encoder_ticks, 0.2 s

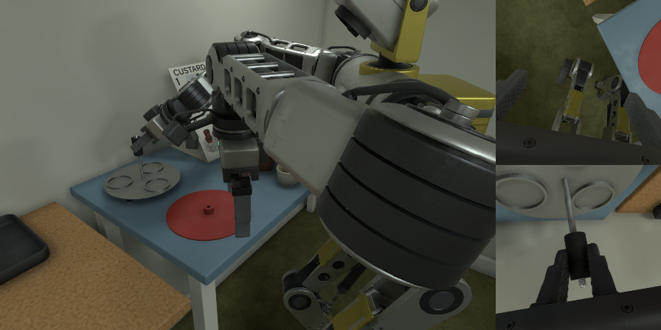R joints 100 31 -108 102 -137 72 -86, 588 -132 117, 76 -12 -64, 15 99 0, 21. L joints 122 61 -102 131 -68 92 -101, 310 210 171, 0 0 -100, 18 -98 0, 110. Torso joints 348. Base. Camera 276 634 463, 4 -89 -46, -100 -4 0
3183,2405,819,3212,492,2863,1064,21,3434,2738,883,3542,1272,3093,904,110,348,0,0,2048

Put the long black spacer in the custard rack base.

3177,2404,815,3210,485,2860,1069,15,3434,2738,883,3542,1272,3093,904,110,348,0,0,2048
